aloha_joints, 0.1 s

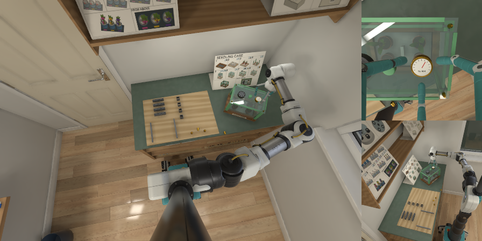R joints 62 78 -62 78 84 -90 148, 470 -691 209, -2 0 -100, -87 -50 2, 61, tips 0 -38 200, 32 19 200, -30 17 200. Torso joints 502. Base. Camera 31 -23 1161, 36 -5 -93, -17 -99 -1
[1.085, 1.364, -1.090, 1.355, 1.468, -1.572, 2.586, 0.35, 0.000, -0.038, 0.200, 0.032, 0.019, 0.200, -0.030, 0.017, 0.200, 0.502, 0.000, 0.000, 0.000]

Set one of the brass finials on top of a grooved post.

[1.131, 1.368, -1.061, 1.362, 1.463, -1.648, 2.586, 0.33, 0.000, -0.036, 0.200, 0.031, 0.018, 0.200, -0.030, 0.017, 0.200, 0.502, 0.000, 0.000, 0.000]
